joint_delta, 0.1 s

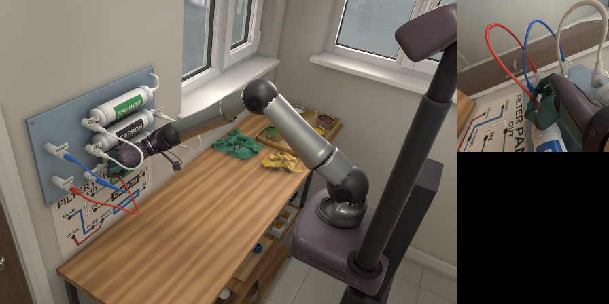R joints -7 57 0 71 -84 -56 24, 716 264 319, 54 45 -71, -6 87 50, 2, tips 21 34 105, 19 57 108, 7 45 63, -10 43 56, -22 41 51. Torso joints 804. Camera -38 939 1108, 38 -73 -57, -85 -51 9

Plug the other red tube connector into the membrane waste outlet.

R501512496479495499513498t500520489i504480487m500500500r500500500l500500500
